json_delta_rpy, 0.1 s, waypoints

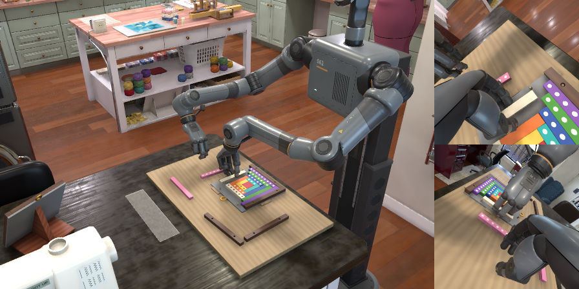R 521 -300 73, 0 4 -100, -1 100 4, 23, tips 16 27 124, 25 67 124, 6 67 124, -13 40 67. L 457 -138 48, -4 33 -94, -10 94 33, 24, tips 17 -27 123, 25 -67 125, 6 -67 125, -13 -40 67. Base. Camera 1130 1017 997, -40 -76 -52, -88 48 -2

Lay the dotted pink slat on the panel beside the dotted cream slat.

{"right": {"position": {"x": 0.4, "y": 0.9, "z": 0.7}, "rotation": {"roll": -0.2, "pitch": 0.2, "yaw": -0.5}, "thumb": {"thumb_x": 0.1, "thumb_y": -0.2, "thumb_z": 0.0}, "index": {"index_x": -0.1, "index_y": 0.1, "index_z": 0.0}, "middle": {"middle_x": 0.0, "middle_y": 0.1, "middle_z": 0.0}, "ring": {"ring_x": 0.0, "ring_y": 0.0, "ring_z": 0.1}}, "left": {"position": {"x": -2.3, "y": 12.6, "z": 0.0}, "rotation": {"roll": 0.0, "pitch": 0.1, "yaw": 0.0}, "grip": 0.24, "thumb": {"thumb_x": -0.8, "thumb_y": -0.2, "thumb_z": 0.0}, "index": {"index_x": -0.4, "index_y": -0.1, "index_z": 0.0}, "middle": {"middle_x": 0.0, "middle_y": 0.6, "middle_z": -0.1}, "ring": {"ring_x": -0.2, "ring_y": 0.2, "ring_z": -0.4}}, "base": {"forward": 0.5, "left": 0.0, "turn_left": 0.0}}
